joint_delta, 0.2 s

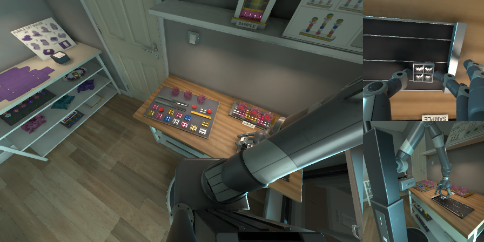R joints 67 32 12 128 -15 27 -117, 302 -322 36, 3 6 -100, 47 88 7, 46, tips 0 -36 176, 30 95 177, 0 33 178, -30 95 177. Torso joints 770. Camera 9 157 824, 53 0 -85, 1 -100 0

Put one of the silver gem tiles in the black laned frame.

R590515562478527550413506t500496500i500500500m500503500r500500500
